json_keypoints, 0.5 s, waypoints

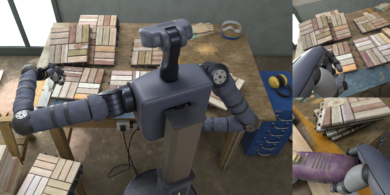R 228 -167 80, 64 26 -73, 23 -96 -14, 41, tips 13 11 127, 19 74 125, 3 60 127, -12 58 122, -27 61 109. L 472 380 323, -16 -44 -88, -94 34 0, 0, tips 18 -37 106, 19 -56 108, 6 -44 74, -10 -40 66, -21 -39 60. Base. Camera -650 366 1380, 62 -24 -75, -36 -93 1
{"right": {"points": [151.3, -198.0, 167.4, 220.7, -137.5, 84.6, 234.8, -196.3, 76.0], "thumb": [13.4, 11.2, 127.0], "index": [19.3, 74.0, 125.5], "middle": [2.7, 60.5, 127.0], "ring": [-12.2, 58.2, 122.0], "little": [-27.4, 60.7, 109.4]}, "left": {"points": [490.7, 433.1, 429.1, 462.3, 383.4, 323.2, 481.1, 376.5, 323.2], "thumb": [17.9, -37.4, 106.2], "index": [18.6, -56.2, 107.7], "middle": [6.3, -43.9, 74.4], "ring": [-9.6, -40.1, 65.9], "little": [-20.9, -38.9, 59.5]}, "base": [0.0, 0.0, 0.000]}

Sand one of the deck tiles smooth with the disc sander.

{"right": {"points": [197.0, -143.9, 161.1, 264.5, -86.3, 77.2, 279.2, -129.4, 71.9], "thumb": [16.4, 34.0, 125.0], "index": [20.2, 52.3, 119.9], "middle": [4.3, 46.3, 120.6], "ring": [-12.2, 58.1, 122.0], "little": [-28.0, 60.6, 109.4]}, "left": {"points": [489.9, 433.9, 429.2, 461.5, 384.1, 323.3, 480.3, 377.3, 323.3], "thumb": [17.7, -37.5, 106.6], "index": [18.7, -56.2, 107.4], "middle": [6.2, -43.8, 74.7], "ring": [-9.7, -39.6, 66.0], "little": [-20.7, -38.8, 59.6]}}
